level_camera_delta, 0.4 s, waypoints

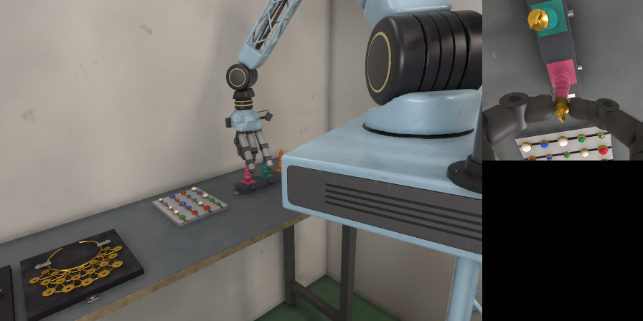R -4 343 1048, -1 100 1, 37 1 -93, 11, tips 0 -20 158, 30 118 163, 0 15 160, -30 118 163. Base. Camera 457, -2 31 95, 100 7 0

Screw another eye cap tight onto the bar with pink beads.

R499500501499598500489t500501499i500495503m500498499r500495503 B500500500
